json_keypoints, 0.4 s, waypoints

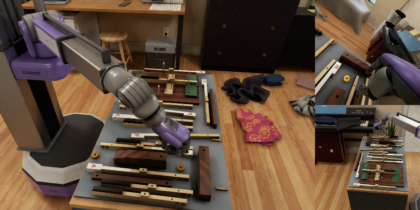R 697 -520 133, 1 1 -100, 99 -14 0, 14, tips 15 25 122, 15 71 123, 6 36 87, -9 32 79, -18 32 70. Base. Camera 697 -987 663, -9 79 -61, 99 12 0
{"arm": {"points": [696.6, -521.3, 253.0, 680.5, -517.9, 132.9, 714.1, -522.6, 133.1], "thumb": [14.8, 24.5, 121.7], "index": [15.0, 70.6, 123.1], "middle": [6.5, 36.2, 87.0], "ring": [-8.7, 31.6, 78.7], "little": [-17.9, 32.3, 70.3]}, "base": [0.0, 0.0, 0.000]}

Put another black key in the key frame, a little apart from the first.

{"arm": {"points": [645.3, -574.0, 219.3, 628.5, -574.5, 99.3, 662.5, -574.4, 99.3], "thumb": [14.6, 24.4, 121.7], "middle": [5.8, 35.9, 86.7], "ring": [-8.7, 31.5, 78.1], "little": [-17.5, 32.6, 70.3]}, "base": [0.6, -0.7, -0.001]}
